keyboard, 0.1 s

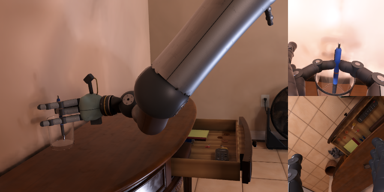R 406 -32 1143, 0 100 0, -87 0 -49, 126, tips 0 -75 145, 23 74 147, 0 74 147, -23 74 147. L -266 200 905, -96 6 26, 26 -1 97, 4, tips 0 14 129, 23 -78 145, 0 -8 130, -23 -86 142. Camera 1043, -1 19 98, 100 5 0

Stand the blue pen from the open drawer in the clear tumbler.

L> w1 z2
